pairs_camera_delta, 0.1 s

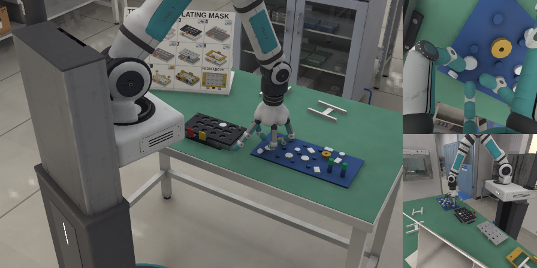R 210 28 1548, 1 83 56, 62 43 -65, 29, tips 0 -22 132, 110 -36 132, 13 18 132, -13 18 133, -109 -35 133. Base. Camera 919, -1 -83 -56

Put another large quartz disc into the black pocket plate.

position x=-1 y=-1 z=+0 rotation rx=-0.1 ry=-0.1 rz=-0.2 grip=+1 index index_x=+3 index_y=-1 index_z=-2 middle middle_x=+0 middle_y=+0 middle_z=+0 ring ring_x=+0 ring_y=+0 ring_z=+0 little little_x=-2 little_y=-1 little_z=-2 | base forward=+0 left=+0 turn_left=+0.0
